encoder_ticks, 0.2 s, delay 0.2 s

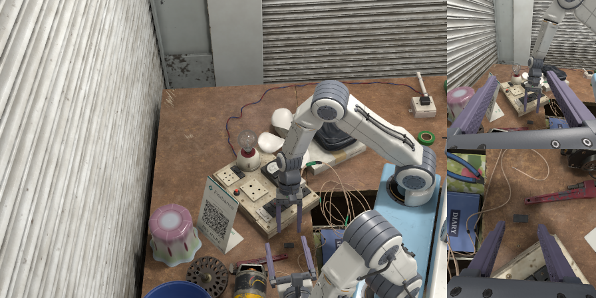R joints -4 45 121 53 32 27, 608 -60 76, -13 41 -90, 95 31 0, 52. L joints 54 16 139 62 98 29, 550 195 403, 44 -90 -7, -89 -44 12, 80. Torso joints 655. Camera 361 922 1635, 28 -60 -75, -94 -35 -7
2001,2560,3426,2646,2407,2352,52,2667,2231,3630,2759,3160,2377,80,655

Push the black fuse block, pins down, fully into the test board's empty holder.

1988,2576,3419,2645,2395,2336,52,2667,2231,3630,2759,3160,2377,80,655
